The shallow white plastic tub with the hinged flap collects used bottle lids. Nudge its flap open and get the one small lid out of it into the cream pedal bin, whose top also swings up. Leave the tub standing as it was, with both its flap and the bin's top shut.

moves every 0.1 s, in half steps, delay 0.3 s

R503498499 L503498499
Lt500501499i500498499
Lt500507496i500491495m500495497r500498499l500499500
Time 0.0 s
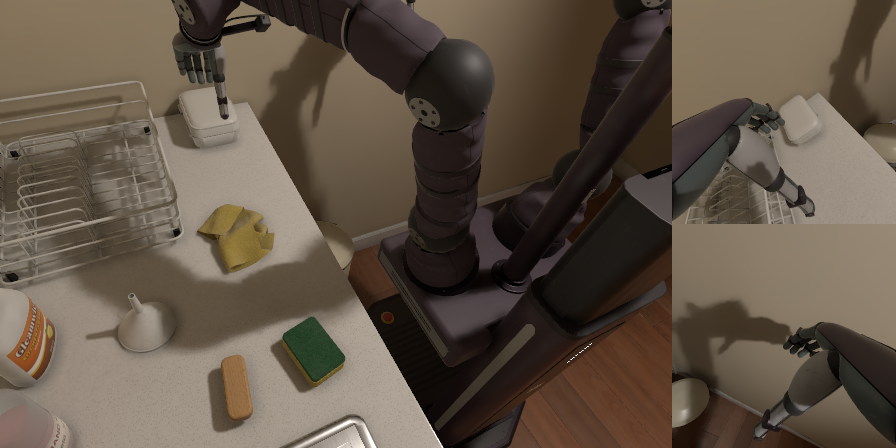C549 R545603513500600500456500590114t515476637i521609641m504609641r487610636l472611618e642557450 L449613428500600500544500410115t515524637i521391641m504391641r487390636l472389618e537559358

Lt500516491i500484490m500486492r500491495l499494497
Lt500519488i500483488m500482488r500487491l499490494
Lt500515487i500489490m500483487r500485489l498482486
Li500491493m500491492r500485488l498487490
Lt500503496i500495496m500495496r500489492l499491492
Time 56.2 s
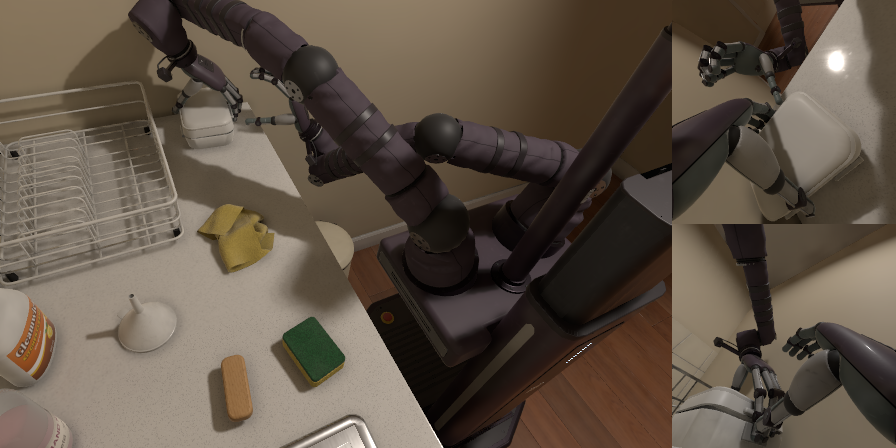C549 R459643471401484501516402514107t515481639i521603641m504603640r488603636l472606621e562623421 L431653470475596513406479473115t515525637i521388639m504389640r488393636l472392619e498591416

hold
hold
hold
R495498497
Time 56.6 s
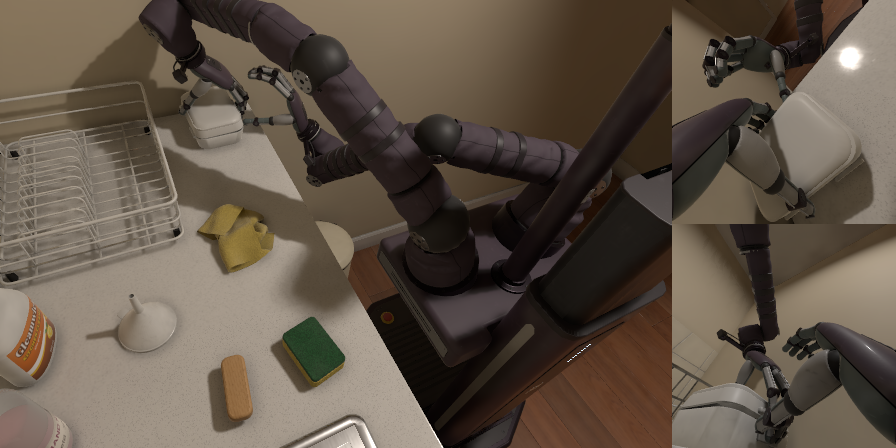C549 R458643471401484501516402514107t515481639i521603641m504603640r488603636l472606621e562624421 L434653471474596511409480463115t515526637i521388639m504390640r488393636l472392619e501586413

R487500494 Lt499481505r500508501
R484500497 L504510500
R484498501 L504512500
R487496505 L504514502
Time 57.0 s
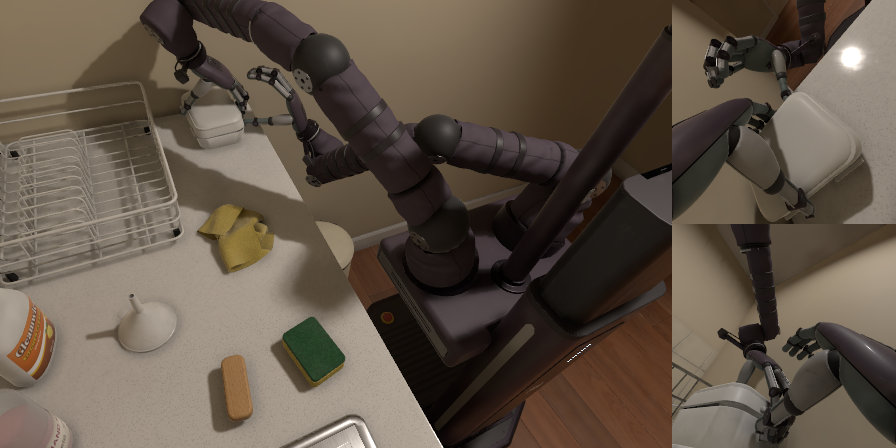C549 R458643471401484501516402514107t515481639i521603641m504603640r488603636l472606621e562624421 L434653471474596511409480463115t515526637i521388639m504390640r488393636l472392619e501586413

R487492505 L504516502
R490486502t502503501
R492478498 L506518501
R493470497t503506502 Lt501475506i500520503m500510500r501505501
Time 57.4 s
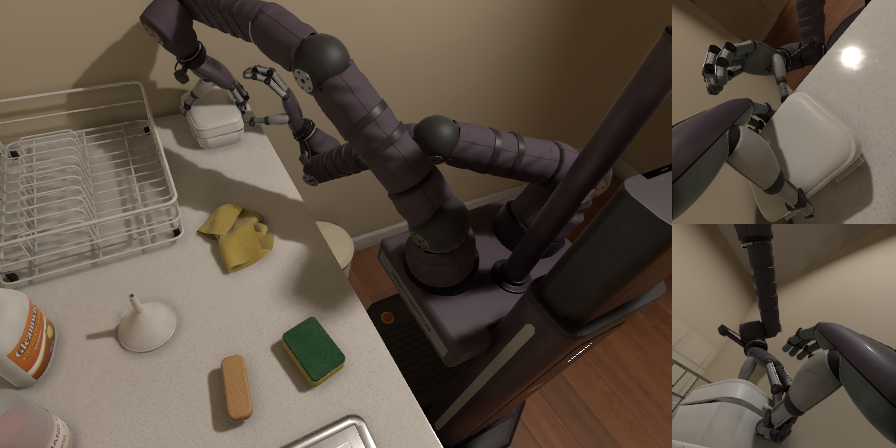C549 R456643472401485502515402514109t513479638i521603641m504603640r488603636l472606621e561625422 L434653471474596511409480463115t514526637i521388639m504390640r487393636l472392619e501586413

R492466494t503509503 L506520501
R490462489t503511504
R487460485t504513505
R486462483t504515505 L508518502
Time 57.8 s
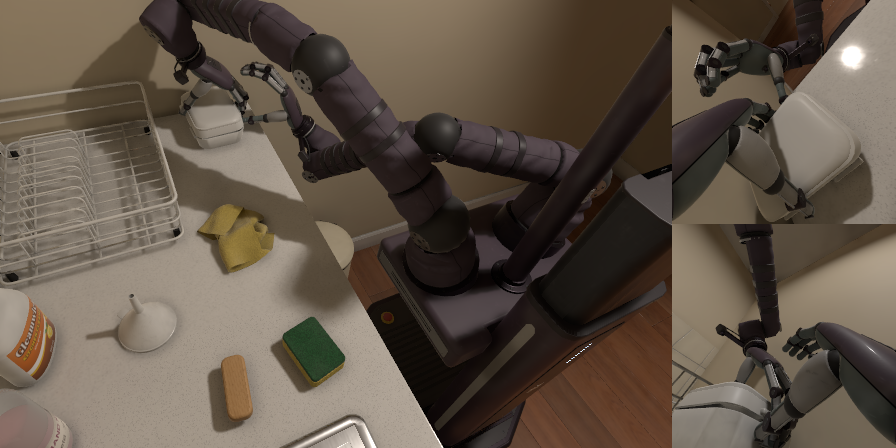C549 R455640472401487502513402514114t514474637i521603641m504603640r488603636l472606621e562623423 L433653470474596511409480463115t514526637i521388639m504390640r487393636l472392619e501586413

R487464481t507520507
hold
R491476485t511525510
Rt512525510 L511518505
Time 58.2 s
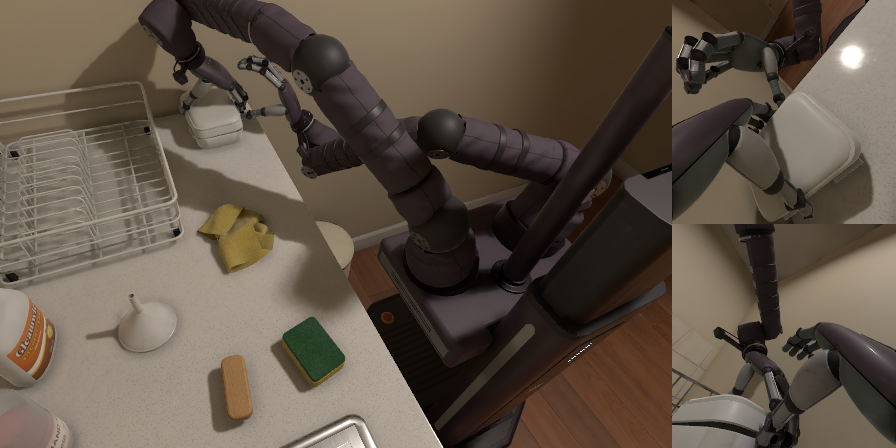C549 R453636471401488502512402513114t509470633i521603641m504603640r488603636l472606621e562620421 L433653470474596511409480463115t513526637i521388639m504389639r487392636l472392619e500586413

Rt512527510
Rt512527509
Rt512525508
Rt513527508
